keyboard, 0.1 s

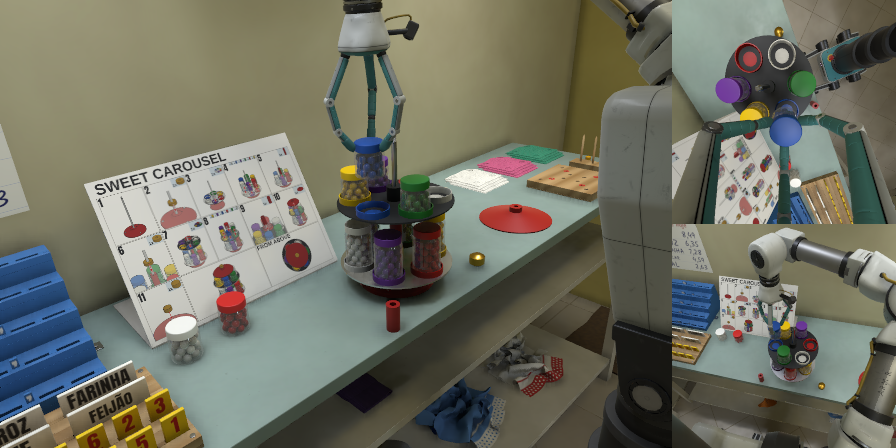R 41 227 833, 1 100 1, -20 1 -98, 43, tips 0 -25 199, 25 15 199, -25 15 199. Base. Camera 527, -3 41 91, 100 6 0

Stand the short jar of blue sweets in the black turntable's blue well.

> f8 x15 middle 1 0 -1
